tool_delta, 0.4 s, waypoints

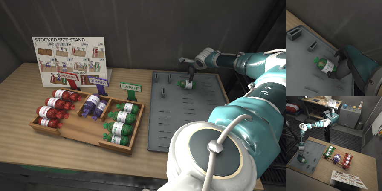R 275 558 650, 1 100 0, 9 0 100, 40, tips 15 9 125, 15 85 125, 6 43 74, -10 40 66, -22 39 59. Base. Head -55 48. Camera 1472, 0 75 67, 100 0 0

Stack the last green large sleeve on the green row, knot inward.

R499501545500500499499t500499500i500500500m500500500r500500500l500500500 E500500
